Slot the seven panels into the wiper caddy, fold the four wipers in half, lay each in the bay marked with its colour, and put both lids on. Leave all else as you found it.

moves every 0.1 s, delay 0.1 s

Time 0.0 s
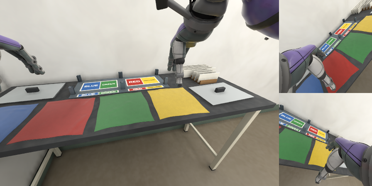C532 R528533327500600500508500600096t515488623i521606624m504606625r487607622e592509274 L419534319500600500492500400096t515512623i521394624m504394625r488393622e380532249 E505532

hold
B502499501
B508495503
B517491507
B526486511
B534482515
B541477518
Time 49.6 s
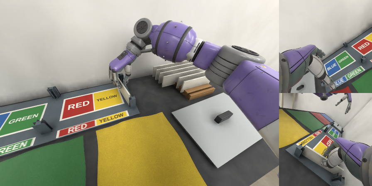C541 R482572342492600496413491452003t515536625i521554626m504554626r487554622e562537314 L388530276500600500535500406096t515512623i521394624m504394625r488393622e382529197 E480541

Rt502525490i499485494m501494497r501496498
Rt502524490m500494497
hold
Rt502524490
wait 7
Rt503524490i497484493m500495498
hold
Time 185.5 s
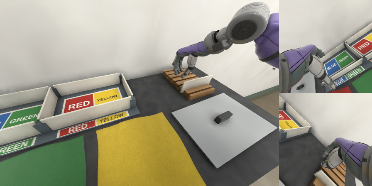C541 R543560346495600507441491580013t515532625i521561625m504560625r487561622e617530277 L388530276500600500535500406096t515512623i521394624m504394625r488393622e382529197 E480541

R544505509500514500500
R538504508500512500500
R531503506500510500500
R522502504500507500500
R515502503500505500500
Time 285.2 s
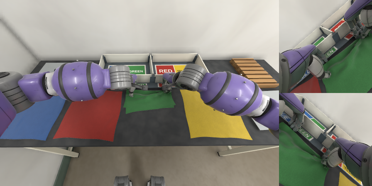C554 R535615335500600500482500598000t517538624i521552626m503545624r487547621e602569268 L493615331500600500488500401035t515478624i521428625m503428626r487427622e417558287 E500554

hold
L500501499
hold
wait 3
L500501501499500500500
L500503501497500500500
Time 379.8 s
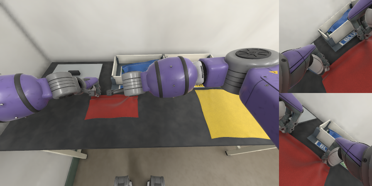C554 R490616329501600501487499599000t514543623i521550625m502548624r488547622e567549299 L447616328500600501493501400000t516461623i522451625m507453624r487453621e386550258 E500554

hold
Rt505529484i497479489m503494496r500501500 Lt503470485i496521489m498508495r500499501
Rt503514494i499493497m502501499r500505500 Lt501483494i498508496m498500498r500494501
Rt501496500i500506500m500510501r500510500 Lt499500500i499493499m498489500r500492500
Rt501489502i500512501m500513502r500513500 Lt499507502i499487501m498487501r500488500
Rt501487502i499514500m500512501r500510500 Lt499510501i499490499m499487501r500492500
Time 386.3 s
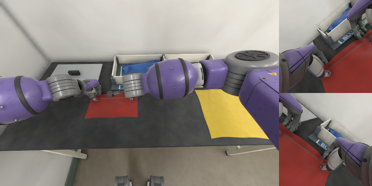C554 R490617328500600500487500599019t514524624i521557626m504559625r488560622e567550299 L447617326500600500493500400022t515475624i521438625m504438625r487441622e386551258 E500554

Ri500493499m500495500r500494500 Li500504500m500505500r500505500
Ri500494499m500495500r500494500 L500503500i500504500m500505500r500506500
R500503500m500495500r500494500 Li500504500m500505500r500506500
Rm500494500r500494500 L500502500i500505500m500505500r500506500
R500502500t501506500i500499500m500499500 Li500505500m500505500
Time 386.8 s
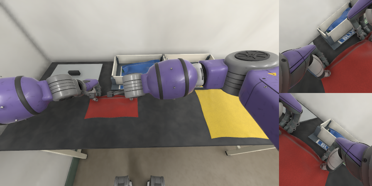C554 R490617328500600500487500599010t514524624i521546624m504551626r487550622e567550299 L447617326500600500493500400015t515475624i521445625m504446625r487450622e386551258 E500554

Rt502520496i499493497m500496497 Li500506500m500505500
Rt504534489i498485493m501492495 Li500506499m500505500
Rt505539482i497481489m501489494 Lt500495500i500502499m500501499
R501502500t504535483 Lt501480496i499509497m500505497
Rm500492496 Lt503466489i498516493m501509495
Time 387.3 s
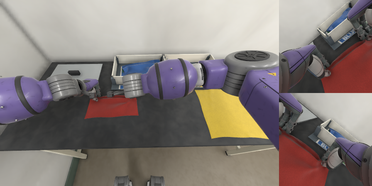C554 R490617328500600500487500599000t515533623i521545624m505545623r488547622e567550298 L447617326500600500493500400010t515476625i521451625m504451626r487453622e386551258 E500554

Rt504534484 Lt505460482i498520489m501512494
R500502500 L500502500t505464483
Rm500491496 Li497520489
Rt504534483
R500503501 L500502501t505464483i497522488
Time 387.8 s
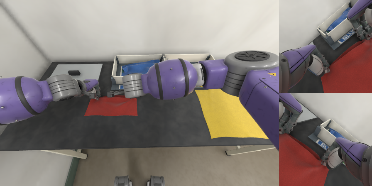C554 R490617328500600500487500599000t516535623i521547624m505544624r488547622e567551298 L447617326500600500493500400000t515466624i521452625m505454625r487453622e386551258 E500554

Rm501492495
R500502501 L500502502
R500502502
L500502503
R500502503
L500502503
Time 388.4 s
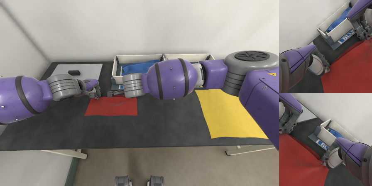C554 R490617328500600500487500599000t516535623i521547624m504543624r488547622e567551299 L447617326500600500493500400000t515465624i521452625m505454625r487453622e386551258 E500554

R500502503 L500502503
R500502503 L500502503
R500502503 L500502503
R500502503 L500502503
R500502503 L499502503
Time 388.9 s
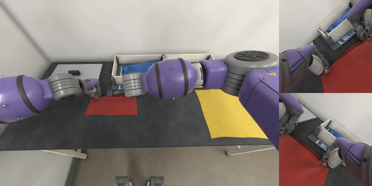C554 R490617329500600500487500599000t516535623i521546624m504543624r488547622e567551299 L448617327500600500493500400000t515465624i521452625m505454625r487453622e387552259 E500554

hold
R500502503 L499502502
hold
hold
hold
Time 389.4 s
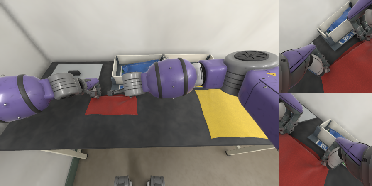C554 R490617329500600500487500599000t516535623i521546624m504543624r488547622e567551299 L448617328500600500493500400000t515465624i521452625m505454625r487453622e387552259 E500554

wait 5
R500500501 L500500501
R500497501 L500497501
R500492501 L500492501501500500500
R500488499501500500500 L499488499
R500485498502500500500 L500485498501500500500
R500484498 L500484498501500500500
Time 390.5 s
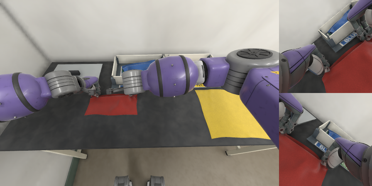C554 R490614329500600501487499599000t516535623i521547624m504544624r488547622e567549299 L448614327500600501493501400000t515464623i522451625m505455624r487453622e386551258 E500554

R500485499501501501500 L500485499502500500500
R500486499501501500500 L500486499
R500489499501500500500 L500489499
R500493500 L500493499
R500497500 L500496500
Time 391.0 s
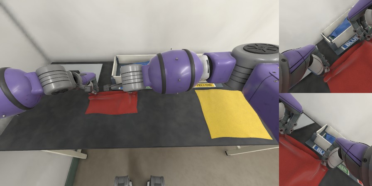C554 R490607328499600503487497599000t516535623i521547624m504544624r488547622e568546299 L448607327500600503493503400000t515464623i522451625m505455624r487453622e385548257 E500554

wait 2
R500500500
hold
R500497500e500495501 L500498500
R500493499e501493501 L500494499
R500488498e502493501 L500488499
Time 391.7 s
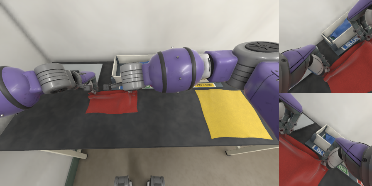C554 R490605328499600503487497599000t516535623i521547624m504544624r488547622e568545299 L448605327500600503493503400000t515464623i522451625m505455624r487453622e385548257 E500554

R501484498501500500500e502491501 L500484498501500500500
R501479498e502488502 L500479497
R500474497e501485502 L500474497
R499472496 L500472497
R500471497 L500472498
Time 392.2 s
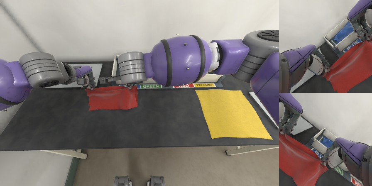C554 R490597327499600504487496599000t516535623i521547624m504544624r488546622e569540300 L448596326500600504493504400000t515464623i522451625m505455624r487453622e384544256 E500554

R500473497 L500473497
R500473497501500500500 L500472497501500500500
R500472497 L500472497
R500472497e500482500 L500473497
R500476497e500483500 L500477498
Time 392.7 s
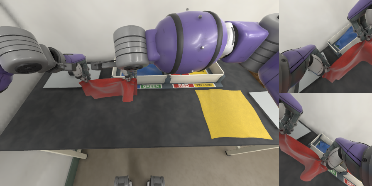C554 R490581326499600505487495599000t516535623i521547624m504544624r488546622e570533300 L448581324500600505493505400000t515464623i522451625m505455624r487453622e383540255 E500554

R500480498 L501480499
R500487498 L501487499
R500490499 L500490499
L500495499
hold
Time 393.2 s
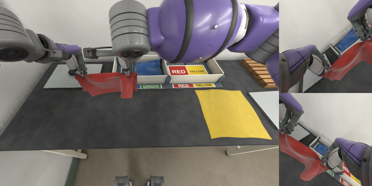C554 R490573325499600505487495599000t516535623i521547624m504544624r488546622e570528300 L448573324500600505493505400000t515464623i522451625m505455624r487453622e382537256 E500554

R500500500
hold
hold
R500500500501500500500
hold
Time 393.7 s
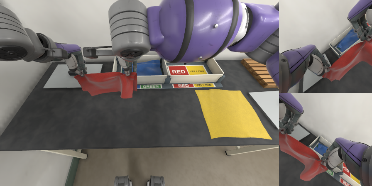C554 R490573325499600505487495599000t516535623i521547624m504544624r488546622e570527301 L448573324500600505493505400000t515464623i522451625m505455624r487453622e383537256 E500554

hold
hold
hold
hold
hold
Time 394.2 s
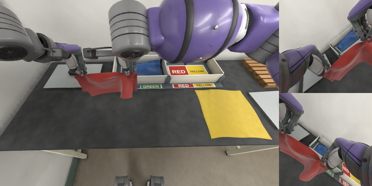C554 R490573325499600506487494599000t516535623i521547624m504544624r488546622e570527300 L448573324500600505493505400000t515464623i522451625m505455624r487453622e383537256 E500554

hold
hold
hold
hold
hold
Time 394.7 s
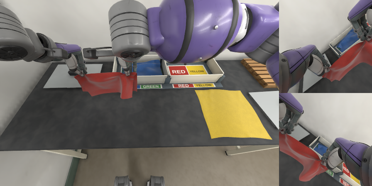C554 R490573325499600505487494599000t516535623i521547624m504544624r488546622e570527300 L448573324500600505493505400000t515464623i522451625m505455624r487453622e383537256 E500554

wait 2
R501500499499500500500 L501501499
R503501497 L503501497
R506501494499500500500 L506501494499500500500
R508502492498500500500 L508502492498500500500
R510502490497500499500 L510502490497500500500
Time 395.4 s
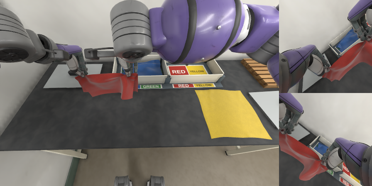C554 R491573324499600504487495599000t516535623i521547624m504544624r488546622e571528300 L449573323500600505493505400000t515464623i522451625m505455624r487453622e383537257 E500554

R511503488496500499500 L511503488496500500500
R511504487496500499500 L512504487496500500500
R512506486496500500500 L512506486496500500500e504499508
R511508486496500500500 L511508486496500500500
R510510486497500499500e509502497 L510510486496500500500
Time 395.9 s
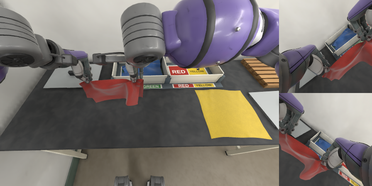C554 R496575318500600499487501599000t516535623i521547624m504544624r488546622e576529299 L454575317500600499493499400000t515464623i522451625m505455624r487453622e385538260 E500554

R508511487497500499500 L509512487497500500500
R508513489497500500500 L508513488497500500500
R508515489497500500500 L507514489497500500500
R506515492498500499500 L507514492498500500500
R504516495 L505517495
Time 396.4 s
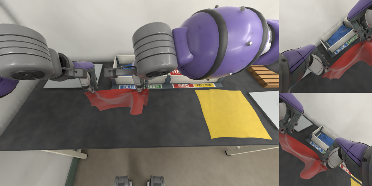C554 R501581311501600493487507599000t516536623i521547624m504544624r488546622e580532297 L459581309500600493493493400000t515464623i522451625m505455624r487453622e386539263 E500554

R503517499 L503518498
R502519501 L501518501
R501519503501500501500 L501519504501500500500
R500519506e501509499 L500519506
R500519508502500500500e500507500 L500519507502500500500
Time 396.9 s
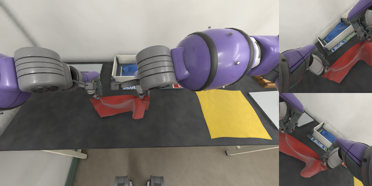C554 R503590310501600492487508599000t516536623i521547624m504544624r488546622e581537296 L461590309500600492493492401000t515464623i522451625m505455624r487453622e387544263 E500554

R500518509502500500500 L499518508
R499516509 L500516510502500500500
R500517510502500500500 L500517510
R500517511 L500517511502500500500e501504501
R500516511502500501500 L499516511
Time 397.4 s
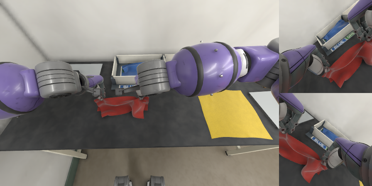C554 R503598314501600494487506599000t516536623i521547624m504544624r488546622e581541296 L461598313500600495493495400000t515464623i522451625m505455624r487453622e388548263 E500554

R499516512502500501500 L499516512502500500500
R500516512 L500517512502500500500
R500516512502500500500 L500516512
R500516512 L499516512502500500500
R500515511502500500500 L500515511
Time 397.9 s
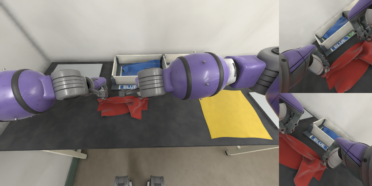C554 R502607320500600498487502599000t516536623i521547624m504544624r488546622e581546295 L461608319500600498493498400000t515464623i522451625m505455624r487453622e390551264 E500554

R500513510e498504500 L500513510502500500500
R500510508502500500500e499503500 L500510508
R500507506e499502500 L500507506
R500505504 L500505504501500499500
hold
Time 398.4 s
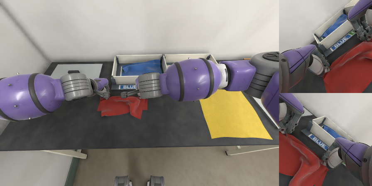C554 R502613325501600500487500599000t516535623i521547624m504544624r488546622e580549295 L460614324500600500493500400000t515464623i522451625m505455624r487453622e392554265 E500554

R500501500500500501500
R500500500
hold
hold
Rt504533484i497480489m501492495r500501500 Lt504466484
Rt503525490i498488494m500498498r500504500 Lt503475490i498515493m500503497r500496500
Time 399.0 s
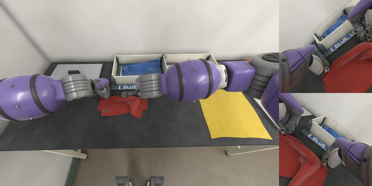C554 R502614326500600501487499599000t516535623i521547624m504544624r488547622e580549295 L460614325501600501493501400000t515464623i522451625m505455624r487453622e391555265 E500554

Rt501509497i499504499m500510500r500510500 Lt501491497i499499498m499491500r500493499
Rt500497501i500514502m500514501r500513501 Lt501505501i500487501m499485501r500489500
Rt500493502i500514501m500514501r500509500 Lt501508501i501485501m499486501r500487500
Rt500491502i500512500m500511501r500507499 Lt501510502i501488500m500489501
Rt500496501i500504500m500506501r500504499 Lt500504501i500496500m500496501
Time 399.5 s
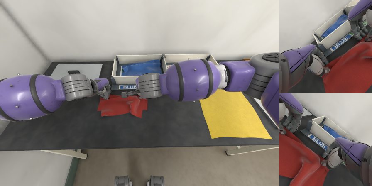C554 R502614326500600501487499599008t515535624i521559626m504557625r488559622e580549295 L460614325501600501493501400010t515465624i521441626m504441625r487442621e391555265 E500554

Lm500499500
Ri500499500 Li500502500
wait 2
R500498500 L500498500
R500496500 L500496500500500501500
R500492500 L500492500
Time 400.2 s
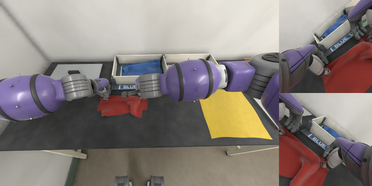C554 R502614326500600501487499599017t515531625i521563625m504563625r488563621e580549295 L460614325501600501493501400017t515469625i521438625m504437625r487437621e391554265 E500554

R500490499 L500490499499501501500
R500490497500500499500 L500489498
R500490495 L500490495
R500491493 L500491493
R500493492 L500493492
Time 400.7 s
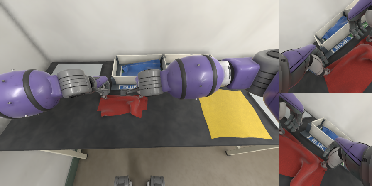C554 R502609325501600501487499599017t515531625i521563625m504563625r488563621e580547295 L460609324500600500492500400017t515469625i521438625m504437625r487437621e391553265 E500554

R500495493 L500494493
R500496495 L500496495
hold
hold
hold
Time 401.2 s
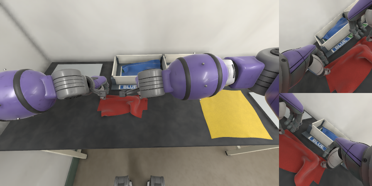C554 R503607322501600501487499599017t515530625i521563625m504563625r488563621e581546295 L460607321500600500492500400017t515469625i521438625m504437625r487437621e390552264 E500554

R500500499500501500500t500495500i500505500m500505500r500505500 L500500499t500505500i500495500m500495500r500495500
R500500498500502500500t500490500i500511500m500510500r500511500 L500501498t500510500i500489500m500489500r500489500
R500501497500503500500t500485500i500515500m500515500r500511500 L500502496t500515500i500484500m500485500r500485500
R500502497500504500500t500485500i500515500m500515500r500513500 L501503495t500512500m500488500r500488500
R501502496500505500500r500511500e497499502 L501504494501499500500
R501502495500506501500r500507500 L501505494
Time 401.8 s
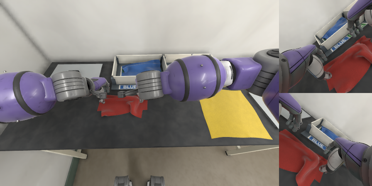C554 R503607321501600501492499600051t515514625i521580625m504580626r487578622e580547295 L461608319500600500493500400048t515484625i521422625m504422625r487421621e390552263 E500554

R501502494500506500500i500501500 L500506495
R501503494499506500500 L500508496
R501504495499506500500 L500509498
R501506496500506500500 L500509499e501500501
R501510497 L500509500
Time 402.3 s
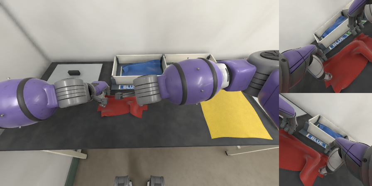C554 R503609318500600500503500600057t515511625i521582625m504583625r487583621e578548296 L461611317500600501493501400051t515486625i521421625m504420625r487420621e390554262 E500554

R501513498 L500509501
R500513499 L500508500
R500511500 L500506500
R500509500 L500505500
R500506500
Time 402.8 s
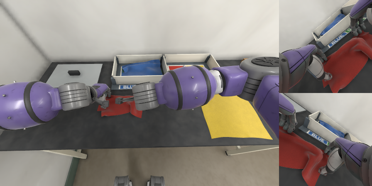C554 R503615317500600500505500600057t515511625i521582625m504583625r487583621e577552295 L461615317500600501493501400051t515486625i521421625m504420625r487420621e390555262 E500554

R500503500
hold
L500501500
hold
hold
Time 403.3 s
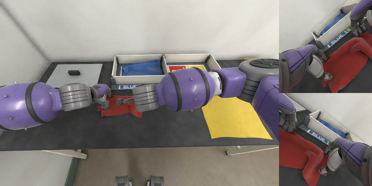C554 R503616317500600500505500600057t515511625i521582625m504583625r487583621e577553295 L461616317500600501493501400051t515486625i521421625m504420625r487420621e390555262 E500554

hold
Lr501500500
hold
R500501500 L500501500
R500503500 L500502500
R500504500 L500503500
R500504500 L500503500
R500504500 Lr499501500
L500503500
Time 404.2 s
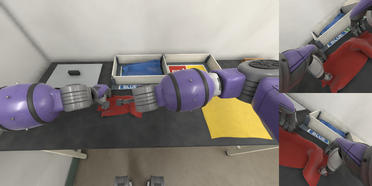C554 R503617317500600500505500600057t515511625i521583625m504582625r487583621e577554294 L461616317500600501493501400051t515486625i521421625m504420625r488419621e390555262 E500554

Rt500501499
Lt501500499
Lr500500501
hold
Lt501500500
hold
Rt500505501i500497500m500497501r500497500 Lt501497501i500503500m500503500r500504500
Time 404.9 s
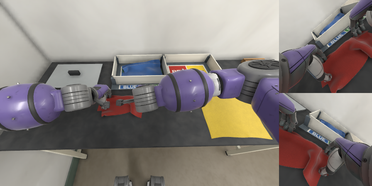C554 R503617318500600501505499600057t515510624i521582625m504582625r487583621e577554295 L461617317500600501493501400051t514486624i521421625m504420625r488419622e390556263 E500554

Rt500510501i500491500m500491501r500491500 Lt501491501i500509500m500509500r500509499
Rt500513500i500488500m500488500r500488500 L499503500t501488500i500512500m500512500r500512499
Ri500489500m500488500r500490500 Lt501488500i500505500m500505500r500506500
R500504500499501500500t500498500i500494500m500494500r500495500 Lt501495500i500504500m500505500r500504500
Rt501500500i500499500m500499500r500497500 Lt501491498i500506499m500503499r500506500
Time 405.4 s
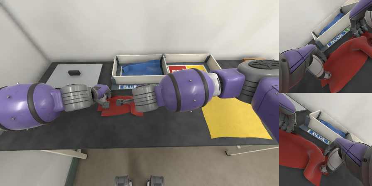C554 R503617318500600501505499600039t515518625i521571626m504573626r487571622e577554295 L461617317500600501493501400036t514481625i521430626m504430625r488430622e390556263 E500554

Rt501516497i500491498m500495499r500495500 L499503501t502476494i499515497m500508498
Rt503531491i500484495m500492497r500496500 Lt504463487i499521493m500511496r500505500
R501503499t504539486i499479493m500488496r500496500 Li499518494m500510498r500504500
Rt503525490m500490497r500496500 Lt501490496i500508497r500505500
Rt501506499i500493499m500495500r500495500 L500502500t500497500i500505499m500501501r500505500
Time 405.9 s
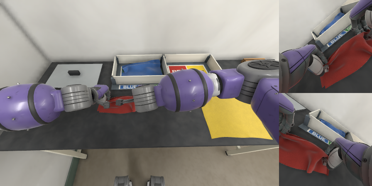C554 R503617317500600500506500600001t516544618i520557622m504562622r487564621e576554294 L461617317500600501493501400000t517457619i521443623m504441622r488438622e390556262 E500554

R500502500t500500502i500495500m500499502r500495500 Lt500501501i500504500m500500501r500505500
R500503500t500497503i500496500m500499502r500495500 Lt499504502i500502500m500500501r500504500
Rt500496502i500497500r500495500 L500503499t499505503i500501501m500500502r500503500
Rt500496502m500499501r500496500 Lt499505502i500500501r500502500
Rt500495502i500499501r500497500 L500503499t500505502r500502500
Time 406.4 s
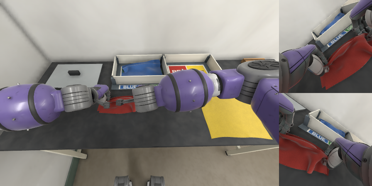C554 R503617318500600501506499600002t516540621i521555624m504559623r487556622e576554294 L461617318500600501493501400003t515462622i521445624m504443624r488445622e390556262 E500554

Rt499495502i500501501m500501501 Lt500503501r500503500
Rt499496501m500501501r500498500 Lt500503501i500499501
Rm500500501 Lt500503501
Rt500496501
hold
Rm500501501
Rt500502500i500498500m500499501 Lt500496499i500502500m500501500
R500503499497499500500t501514495i500492497m500496499 L500503499497500500500t502484495i500508497m500504499
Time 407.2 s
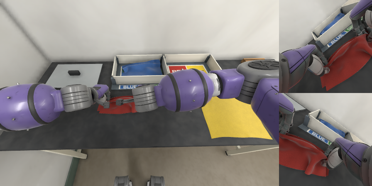C554 R503617318500600501506499600006t515536623i521555624m504558624r487553622e576554295 L461617318500600501493501400006t515465623i521446624m504443624r488448622e390556262 E500554

R500503499496499500500t503526488i499485493m501492497r500499500 L500503499496500500500t503472488i499515493m501508497
R500503500496500501500t504530485i499482492m501490496r500498500 L500503500496500500500t504470485i499519491m501509496r500501500
R500502500496500501500 L500503500496500500500m500509497r500502500
L499503500i500521491
R501503500t504529485i500479491m500492497r500498500 Lt505470484m500509496r500502500
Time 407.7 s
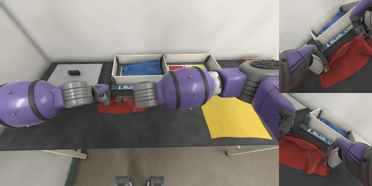C554 R503617318499600495505505600000t515541622i519554624m505553623r487551622e577554294 L461617318500600496493496400000t515459622i519446625m504447624r488449622e391555263 E500554

R501503500500501499500r500498500 Li500522490m501509496r500502500
Rt505530484i500479490m500492496r500498500 Lt505468483i500522490m502509496r500502500
Rt505531484i499478490m500491496r500498500 Lr500502500
Li499523490m501509496
Rr500498500 Li499523489m500510495r500501500
